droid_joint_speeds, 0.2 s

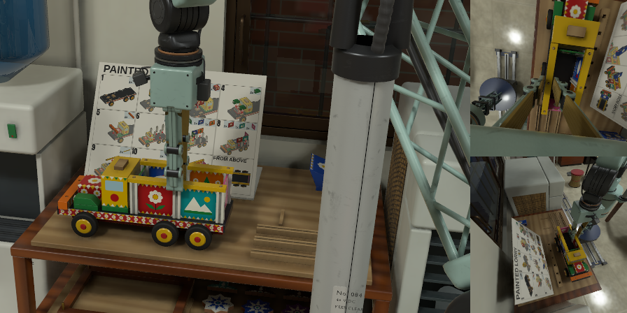R joints -41 36 98 0 45 131, 624 521 164, 0 0 -100, 100 0 0, 25. Torso joints 153. Camera -606 243 756, 91 12 -40, 15 -99 4

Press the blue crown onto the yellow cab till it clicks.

[0.00, -0.04, -0.02, 0.00, 0.05, 0.00, 0.82, 0.000]
